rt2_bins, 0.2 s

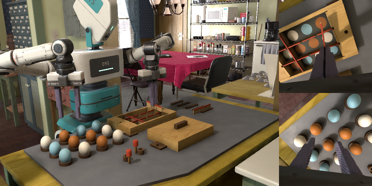R 404 -407 138, 0 0 -100, 76 65 0, 55. L 476 9 94, 5 -1 -100, 34 94 1, 2. Base. Camera 1308 -964 494, -66 70 -26, 73 68 -3

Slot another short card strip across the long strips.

0 128 128 128 128 128 128 145 119 102 126 126 126 156 255 128 128 128
